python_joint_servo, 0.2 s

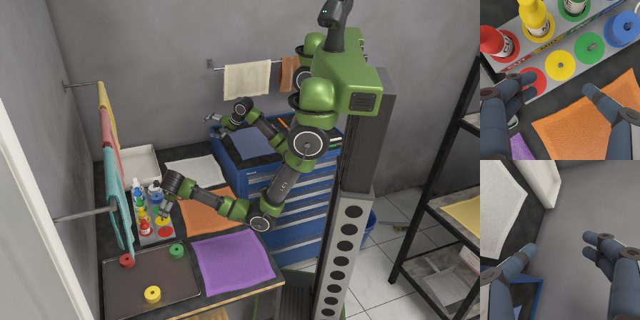R joints 16 -6 134 2 -100 -3, 538 -339 231, 91 -19 -37, 37 -8 93, 60, tips 0 -39 146, 12 38 147, -12 38 147. L joints -4 14 96 40 -90 90, 612 108 92, 34 -3 -94, -9 -100 0, 61, tips 0 40 145, 12 -39 147, -12 -38 146. Torso joints 713. Base. Camera 134 1126 1104, 14 -81 -58, -99 -17 0
right.servo_j([0.281, -0.106, 2.346, 0.038, -1.751, -0.051])
right.gripper.move(0.060)
right.move_thumb(0.000, -0.039, 0.146)
right.move_index(0.012, 0.038, 0.147)
right.move_middle(-0.012, 0.038, 0.147)
left.servo_j([-0.076, 0.242, 1.680, 0.704, -1.578, 1.563])
left.gripper.move(0.061)
left.move_thumb(0.000, 0.040, 0.145)
left.move_index(0.012, -0.039, 0.147)
left.move_middle(-0.012, -0.038, 0.146)
torso.move(0.713)
base.move(0.000, 0.000, 0.000)

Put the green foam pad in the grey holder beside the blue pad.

left.servo_j([0.030, 0.172, 1.774, 0.737, -1.668, 1.506])
left.move_thumb(0.000, 0.039, 0.145)
left.move_index(0.012, -0.038, 0.147)
left.move_middle(-0.012, -0.039, 0.146)
